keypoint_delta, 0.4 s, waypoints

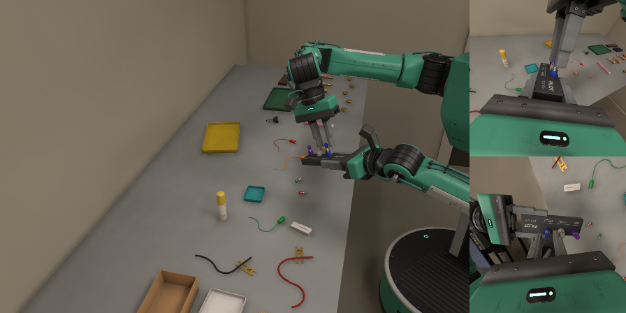R 208 585 928, 26 92 -30, -79 38 48, 22. L 221 621 896, -62 37 69, 74 0 67, 43. Camera 832, -4 55 83, 100 7 0

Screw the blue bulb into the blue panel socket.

R500500498 L500500500493499494508499507
